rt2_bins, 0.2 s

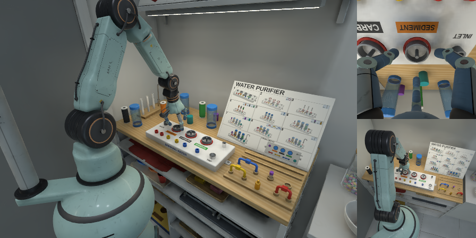R 311 -316 67, 14 -15 -98, 97 20 11, 80, tips 0 -47 147, 42 24 147, -42 24 147. Base. Camera -599 -226 591, 87 -9 -48, -13 -99 -5

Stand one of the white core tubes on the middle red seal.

0 128 128 137 128 128 128 110 128 128 127 128 128 128 128 128 128 128 128 128
